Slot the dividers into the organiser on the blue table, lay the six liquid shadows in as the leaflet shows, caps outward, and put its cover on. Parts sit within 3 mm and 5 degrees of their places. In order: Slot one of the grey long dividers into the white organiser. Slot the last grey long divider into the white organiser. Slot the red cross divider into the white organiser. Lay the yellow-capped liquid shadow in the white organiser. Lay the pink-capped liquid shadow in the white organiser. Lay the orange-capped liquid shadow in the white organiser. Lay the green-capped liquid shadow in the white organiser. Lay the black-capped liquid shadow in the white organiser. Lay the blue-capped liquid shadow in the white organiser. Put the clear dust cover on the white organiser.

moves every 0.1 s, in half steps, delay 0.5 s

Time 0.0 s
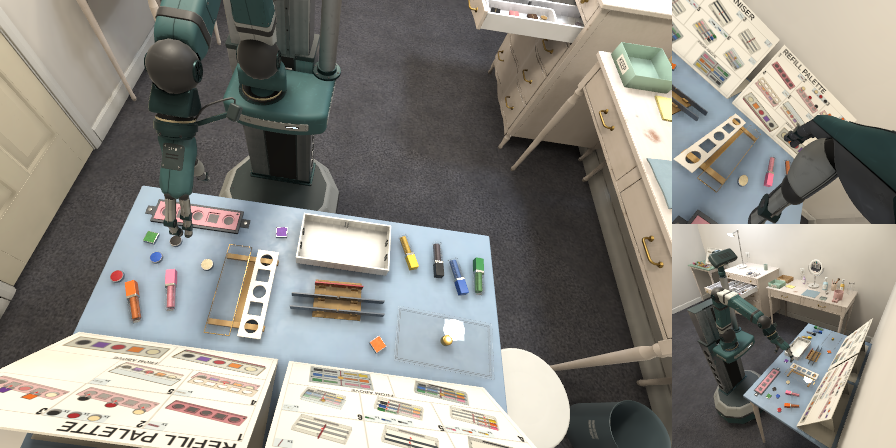C562 R446644336499600500485500401096t515488623i521606624m504606625e460573450

hold
R500496500
R500488500e500488500
R500476500e500476500
R500466500e500462500
R500456500e500458500
R500446500e499456502
R500446500e499456502
R500452500e500456500
R500458500e500456500
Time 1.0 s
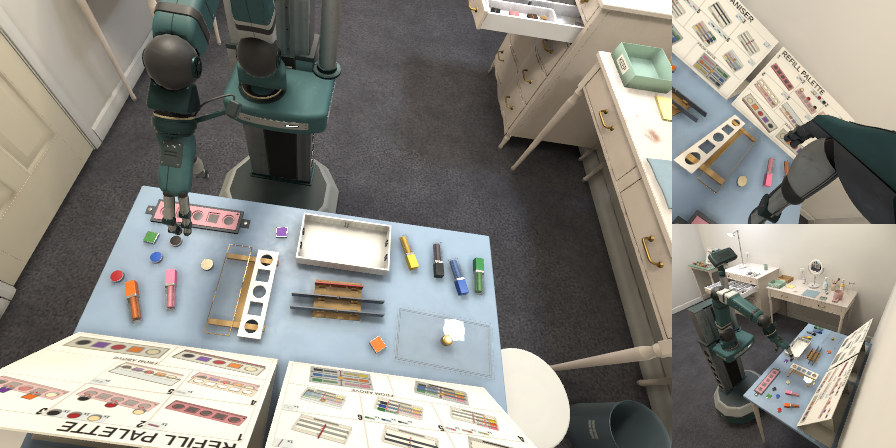C562 R446642336499600500485500401096t515488623i521606624m504606625e460571450

R500458500e500456500
R500456500e500456500
R500458500e500456500
R500456500e500456500
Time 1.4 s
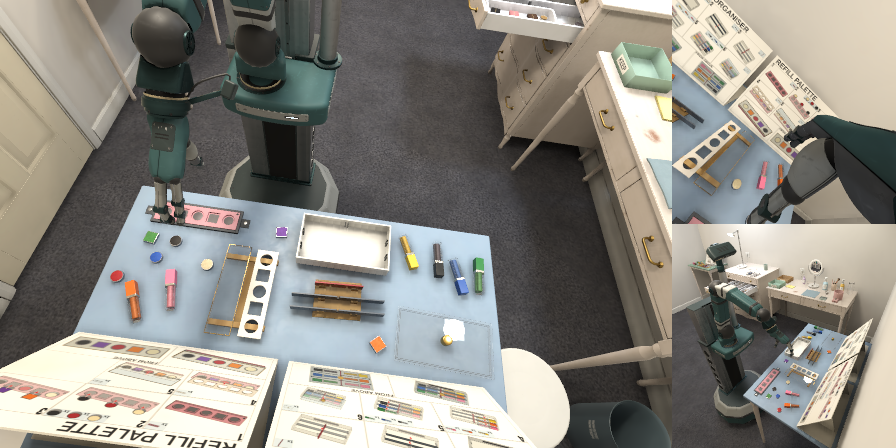C562 R446632336499600500485500401096t515488623i521606624m504606625e460563451

R500456500e500456500
R500454500e500456500
R500456500e500456500
R500458500e500456500
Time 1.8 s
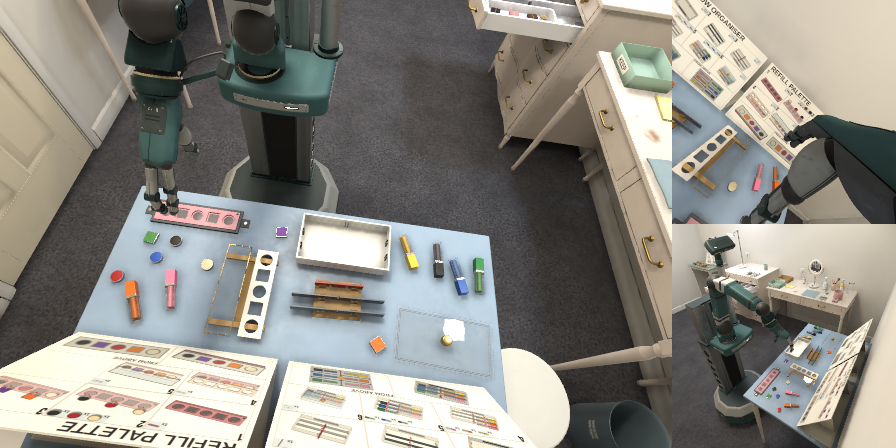C562 R446623336499600500485500401096t515488623i521606624m504606625e460553451

R500458500e500456500
R499458502e500456500
R500458500e500456500
R500456500e500456500
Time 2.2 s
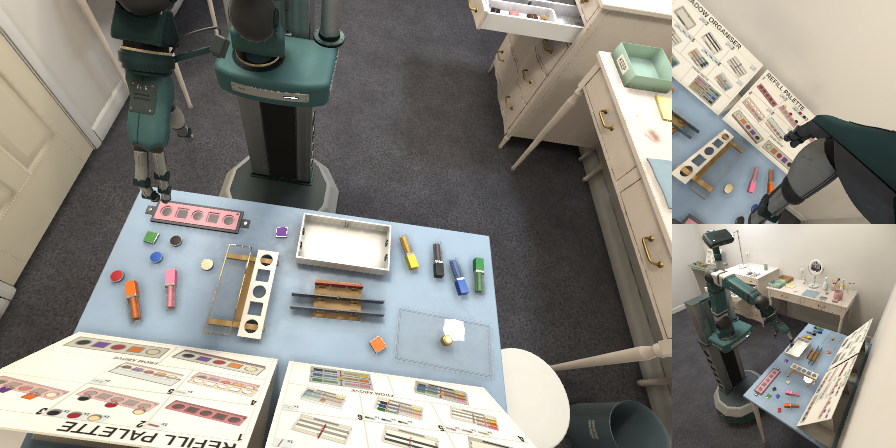C562 R446613336499600500485500401096t515488623i521606624m504606625e460544451

R500460500e501456498
R500470500e499458497
R500484500e499472497
hold
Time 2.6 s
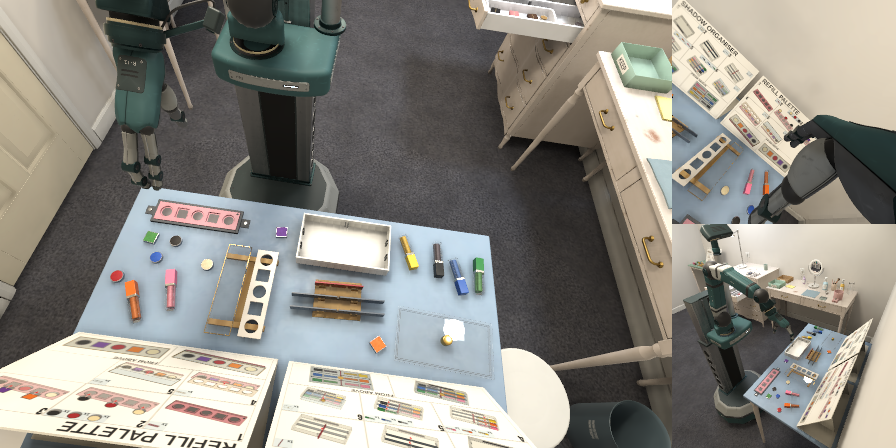C562 R446605336499600500485500401096t515488623i521606624m504606625e460535451

R500498500
hold
hold
hold
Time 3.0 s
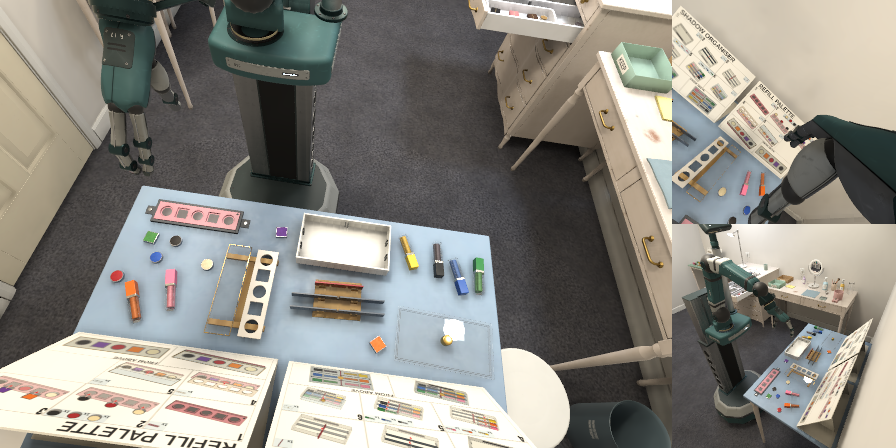C562 R446597336499600500485500401096t515488623i521606624m504606625e460526450

R521508515500494500500t500509501i500491501m500491500
R546518532499488502500t500512501i500488501m500488500
R571526549501480503500t500514501i500487500m500488500
R583530557501476503500t500512500i500489500m500488500
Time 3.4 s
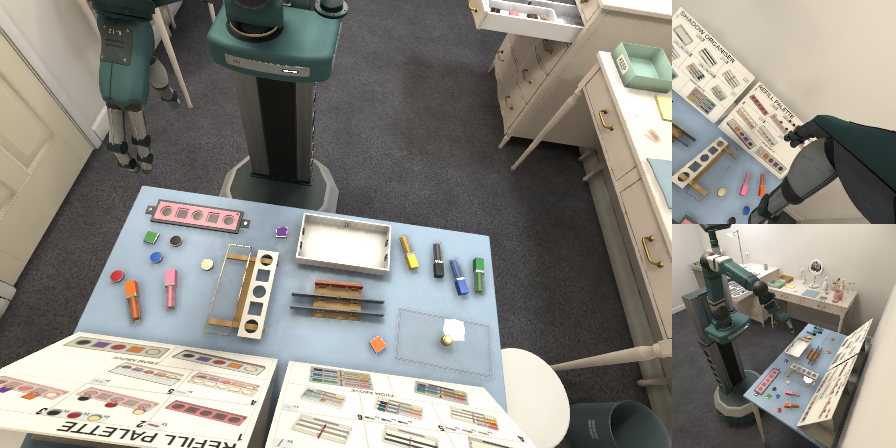C562 R446596336499600500485500401096t515488623i521606624m504606625e460525450

R592534562501474503500t500512500i500488500m500488500
R594536563499472502500t500512500i500488500m500488500
R597536565499470502500t500511500i500488500m500488500
R598536563501468503500t500510500i500488500m500488500
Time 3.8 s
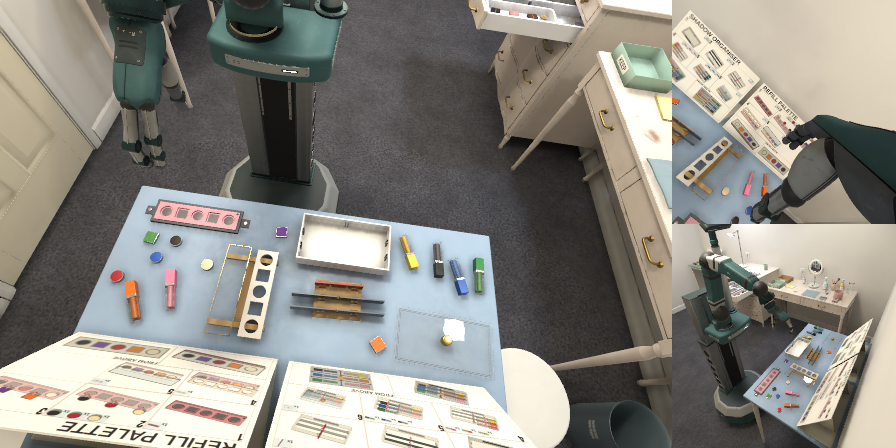C562 R449597337499600500488500401091t515493624i521599626m504601625e461525453

R598534563501468503500t500509500i500488500m500488500
R600534564499466502500t500509500i500488500m500488500
R599536565499466502500t500510500i500494500m500490500
R601536566499464502500t500510500i500495500m500494500
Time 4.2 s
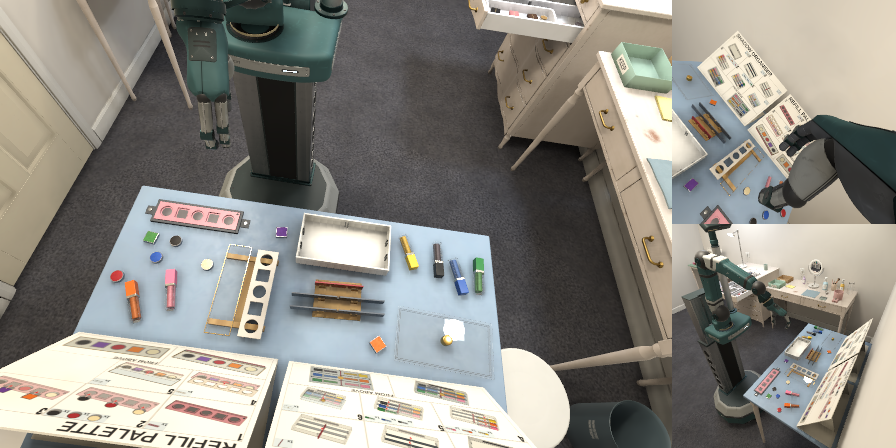C562 R468605350496600499507499400056t515511625i521581625m504583625e462524463

R601536566499462502500t500505500m500497500
R601536566499462502500t500500499
R600536568499462502500t500501500
R600536568499462502500t500502500
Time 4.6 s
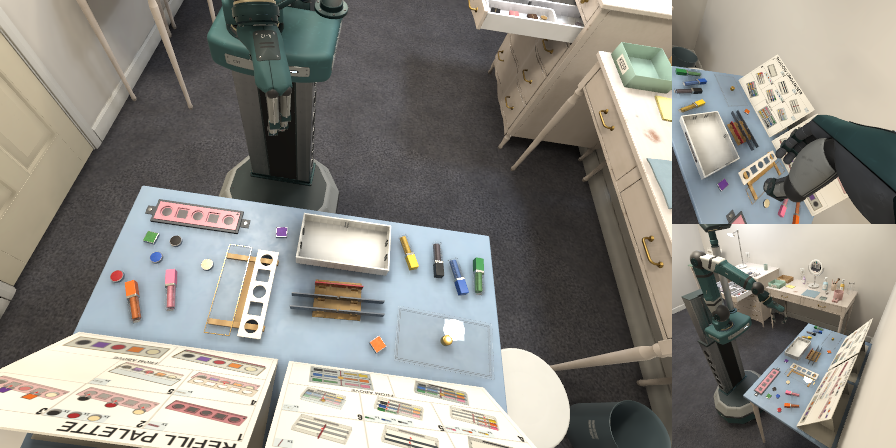C562 R486612363494600497529499404029t515523625i521566626m504568626e460525470

R600536568499462502500t500502500
R600536568500462500500
R599536570500462500500
R597536569498464499500
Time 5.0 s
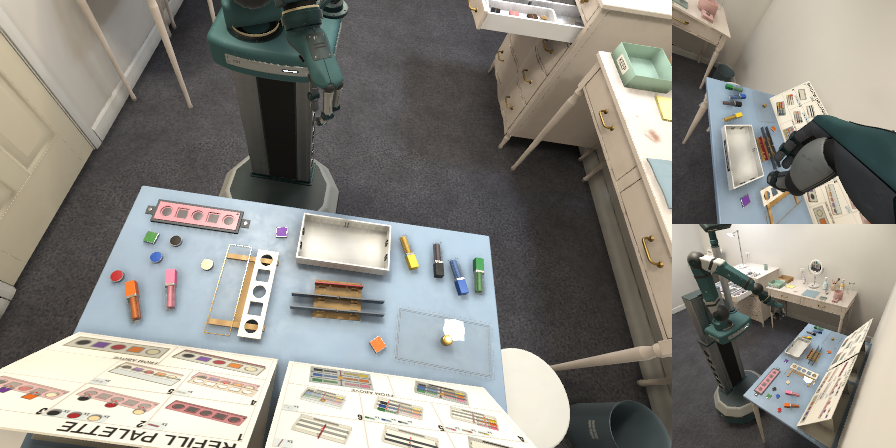C562 R505619375493600494553499415015t515531624i521561626m504562626e457525471

R590532565498466499500
R580528558498470499500
R563522548500476500500
R549516536500484500500
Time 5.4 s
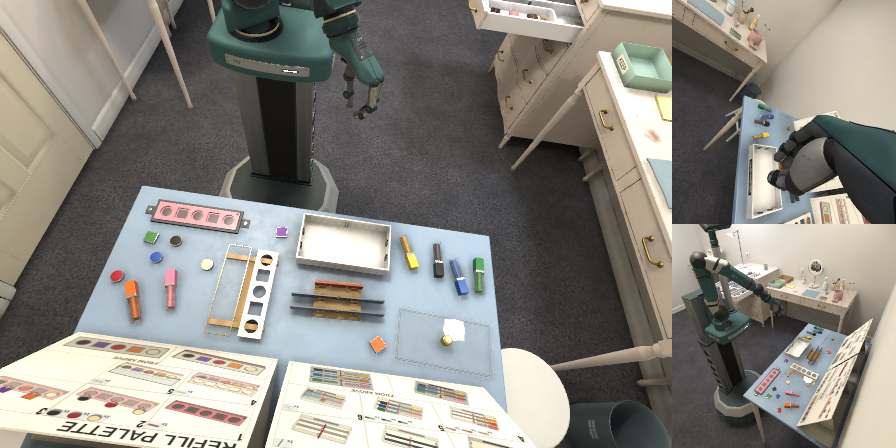C562 R523627387492599491573500432014t515532624i521561626m504561626e458525466

R529508522
R514504512501496498500
hold
hold
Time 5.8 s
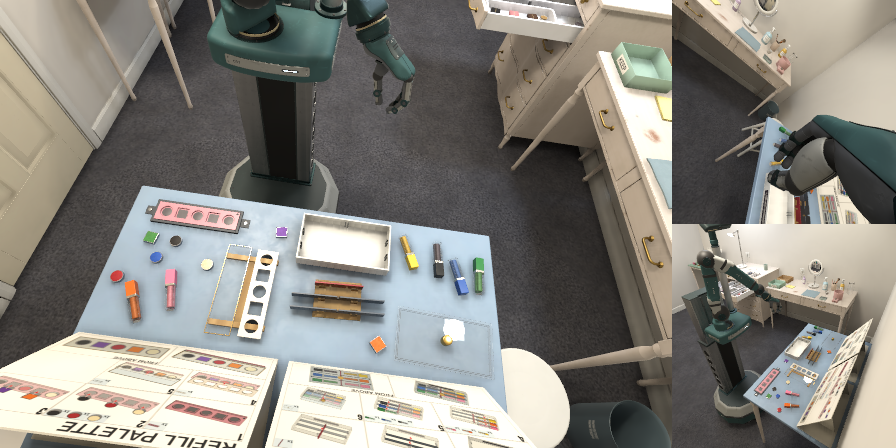C562 R540633398494599488587500451014t515533624i521561626m504561626e464525459

hold
hold
B500500498
B501500492
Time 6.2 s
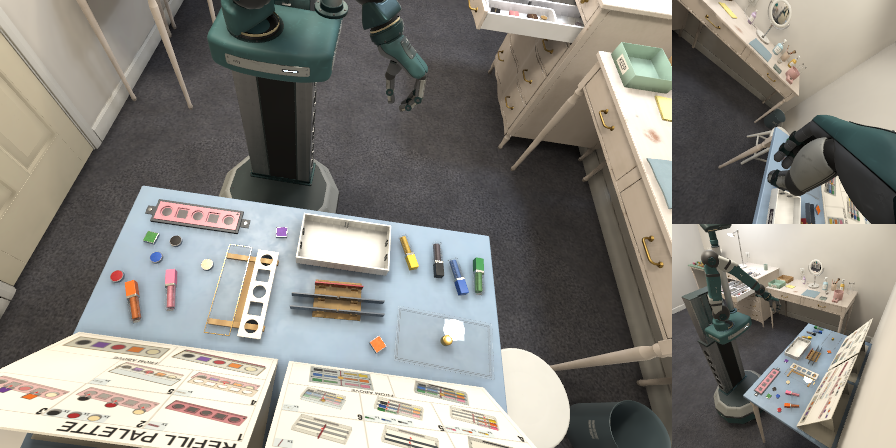C562 R547636403494599487591500458014t515533624i521561626m504561626e468525457

B501500483
B502500473
R498500499500500500500 B503500464
B504500456
B504500448
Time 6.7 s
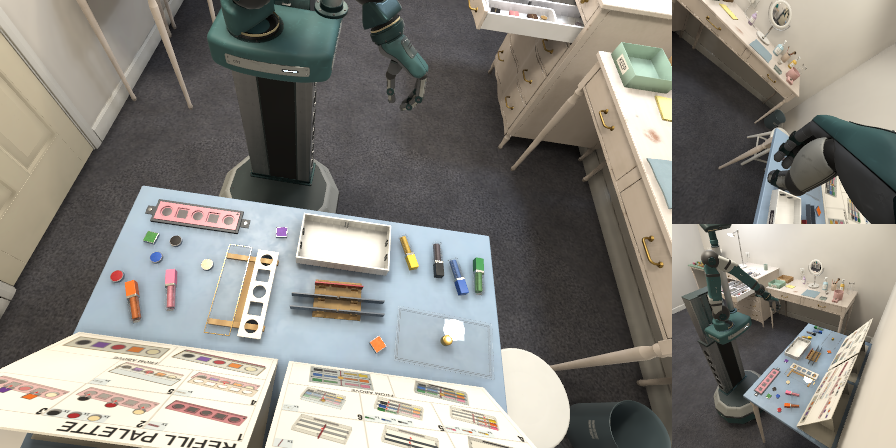C562 R547636403495599487591500458014t515533624i521561626m504561626e468525457

R498500499 B505500441
B505500434
B506500428
B506500423
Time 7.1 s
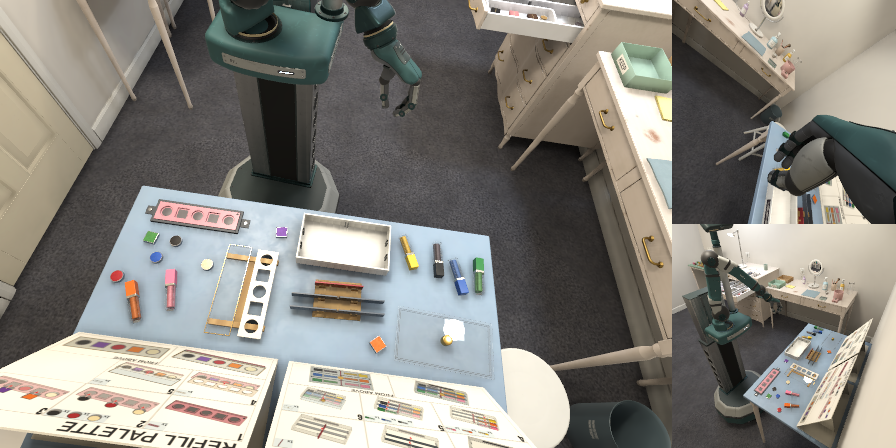C562 R543636398494599488588500453014t515533624i521561626m504561626e467525456

B507500418
R498498499 B507499416
B507499413
B507499412
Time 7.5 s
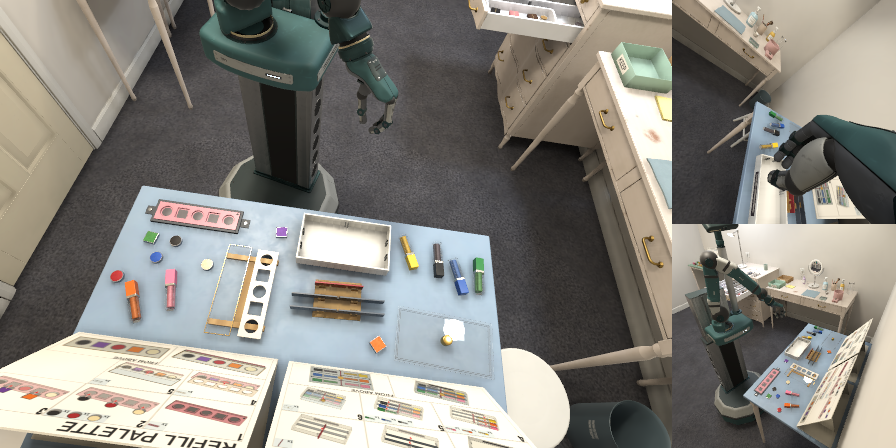C562 R527636383492599489579500438014t515533624i521561626m504561626e463525454

B507499412
B507499413
B507499415
B507499419
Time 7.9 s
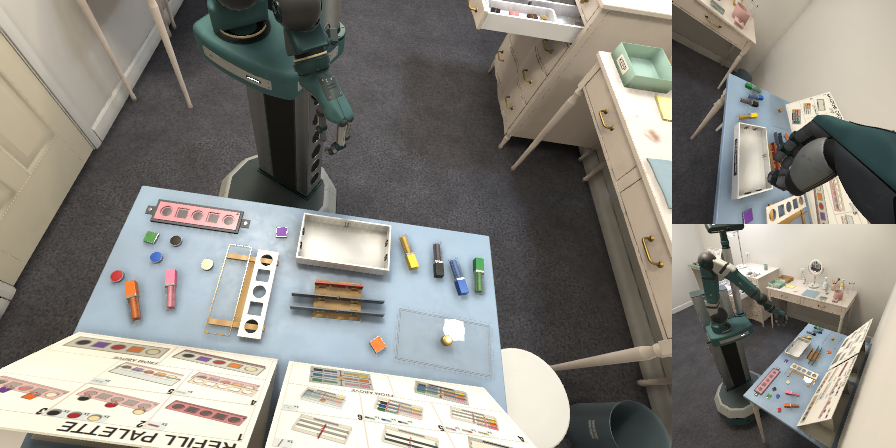C562 R504636369489599491563500422014t515533624i521561626m504561626e457525452

B507500423
B506500427
B505500432
B505500438
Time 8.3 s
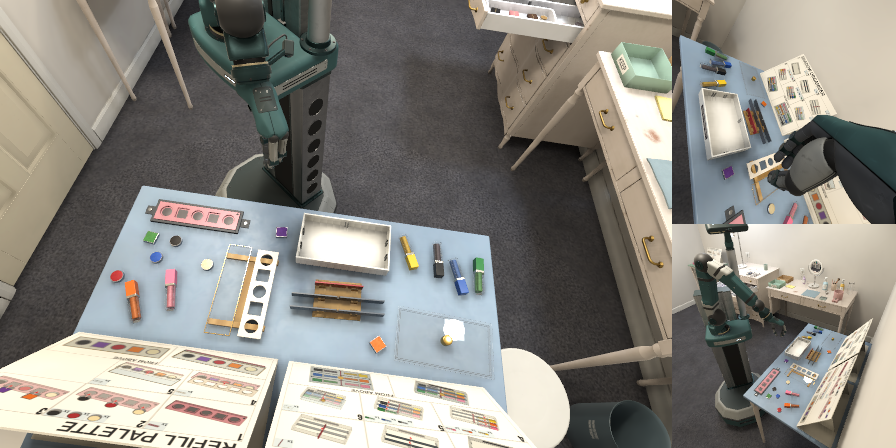C562 R476635359487599494541500409014t515533624i521561626m504561626e451525452

B505500446
R500500500 B504500454
B503500463
R502500501 B502500471
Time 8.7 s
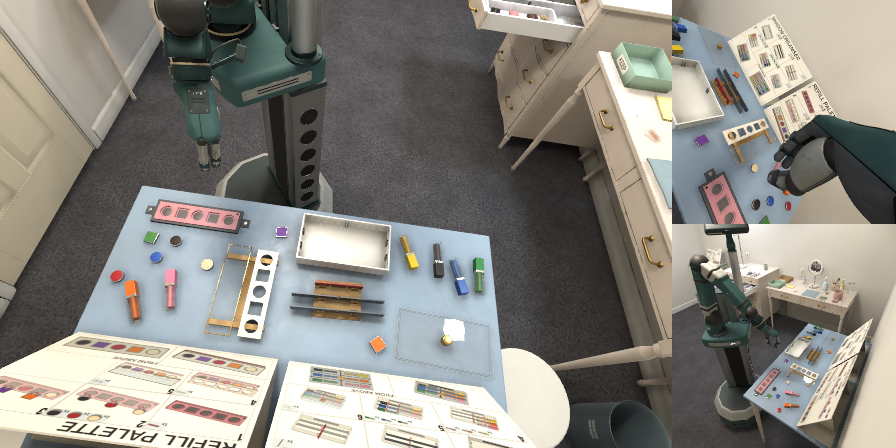C562 R452635357487599497523500403014t515533624i521561626m504561626e445525453

B501500480
B501500489
R502500501 B498500496
B492500497
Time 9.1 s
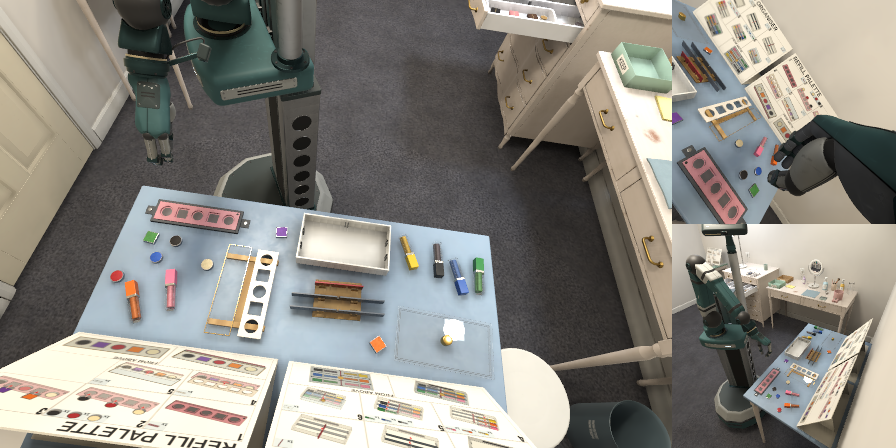C562 R432635359486599499506500400014t515533624i521561626m504561626e441525454

B484500493
B475500488
B466500483
B459501479
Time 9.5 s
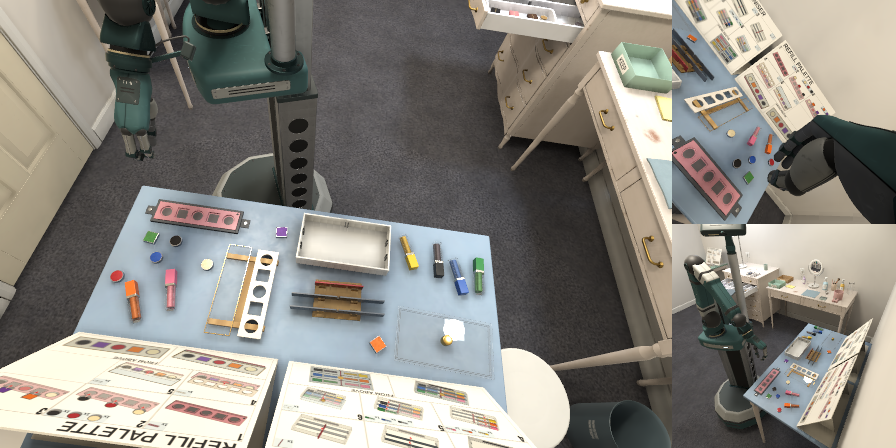C562 R423636361486599500498500400014t515533624i521561626m504561626e440525455

B452501474
B445501472
R500500500 B439502470
B435502466
